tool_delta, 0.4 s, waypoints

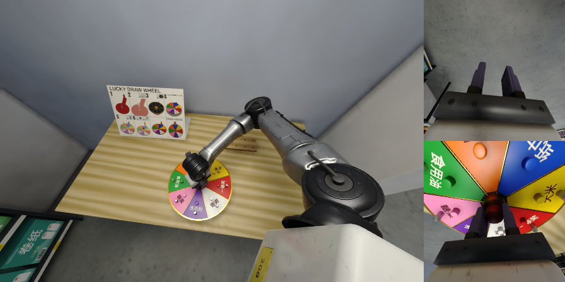R -57 643 202, 0 100 0, 79 0 61, 31. L -351 549 -232, 0 100 0, 100 0 -6, 34. Base. Head -56 57. Camera 736, 0 83 55, 100 0 0

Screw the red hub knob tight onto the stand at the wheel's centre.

R501501500501500603491 L500500500 B500501500
